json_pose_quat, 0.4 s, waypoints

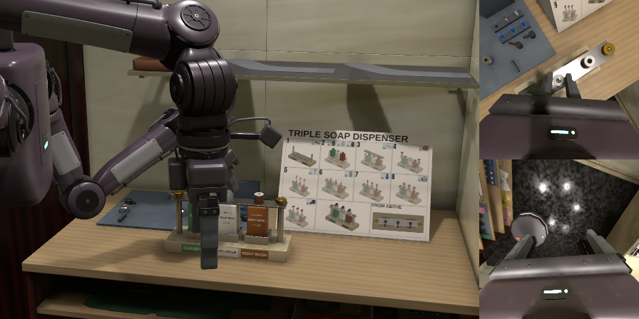R 390 -470 367, 0 0 -100, 0 -100 0, 110. L 539 328 178, 40 27 -87, 55 -83 0, 24. Base. Camera 304 -1304 721, 15 95 -28, 99 -16 1
{"right": {"position": [0.390, -0.470, 0.367], "rotation": [0.001, -1.000, -0.001, 0.002], "gripper": 0.110}, "left": {"position": [0.539, 0.328, 0.178], "rotation": [0.074, -0.927, -0.279, -0.240], "gripper": 0.024}, "base": [0.000, 0.000, 0.000]}

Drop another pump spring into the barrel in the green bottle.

{"right": {"rotation": [0.001, -1.000, -0.001, 0.001]}, "left": {"position": [0.543, 0.349, 0.187], "rotation": [0.071, -0.925, -0.279, -0.247]}}
